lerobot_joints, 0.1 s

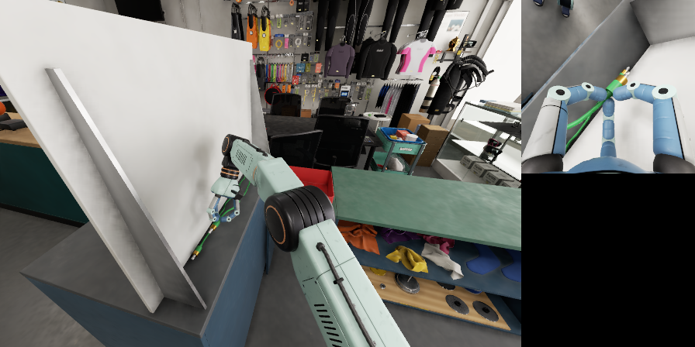R joints -8 45 40 24 103 -66, 544 182 96, -37 37 -85, 29 92 27, 9, tips 0 -11 133, 14 8 130, -8 6 133. Torso joints 149. Base. Head -17 32. Camera 69 183 562, 81 -25 -53, -30 -95 0
{"j1.pos": -8.1, "j2.pos": 45.3, "j3.pos": 39.6, "j4.pos": 23.6, "j5.pos": 102.9, "j6.pos": -66.4, "grip.pos": 7, "thumb_x.pos": 0.0, "thumb_y.pos": -11.0, "thumb_z.pos": 132.9, "index_x.pos": 14.5, "index_y.pos": 8.1, "index_z.pos": 130.0, "middle_x.pos": -8.5, "middle_y.pos": 5.9, "middle_z.pos": 133.2, "t1.pos": 149.0, "forward.pos": 0.0, "left.pos": 0.0, "turn_left.pos": 0.0, "pan.pos": -17.3, "tilt.pos": 31.7}

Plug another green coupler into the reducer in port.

{"j1.pos": -6.8, "j2.pos": 43.2, "j3.pos": 37.6, "j4.pos": 25.6, "j5.pos": 104.1, "j6.pos": -64.7, "grip.pos": 0, "thumb_x.pos": 0.0, "thumb_y.pos": -7.4, "thumb_z.pos": 130.6, "index_x.pos": 14.3, "index_y.pos": 7.8, "index_z.pos": 130.0, "middle_x.pos": -3.3, "middle_y.pos": 1.9, "middle_z.pos": 129.8, "t1.pos": 149.0, "forward.pos": 0.0, "left.pos": -0.1, "turn_left.pos": 0.0, "pan.pos": -17.3, "tilt.pos": 31.7}
